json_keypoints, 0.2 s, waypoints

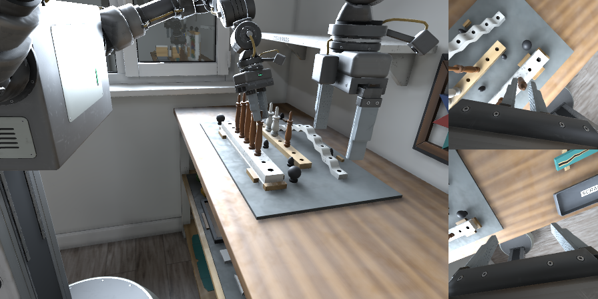R 577 -247 1034, 0 0 -100, 0 -100 0, 110. L 544 128 947, 22 -26 -94, -76 -66 0, 24. Base. Camera 372 -642 1187, 9 91 -41, 100 -8 3
{"right": {"points": [577.3, -247.4, 1154.5, 577.3, -182.4, 1034.5, 577.2, -312.4, 1034.5]}, "left": {"points": [517.4, 158.9, 1059.3, 527.8, 113.6, 946.6, 560.7, 142.1, 946.5]}, "base": [0.0, 0.0, 0.000]}

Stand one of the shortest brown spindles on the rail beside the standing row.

{"right": {"points": [577.2, -247.4, 1154.7, 577.2, -182.4, 1034.7, 577.1, -312.4, 1034.7]}, "left": {"points": [517.4, 158.8, 1059.7, 527.7, 113.4, 947.0, 560.6, 142.0, 946.9]}}
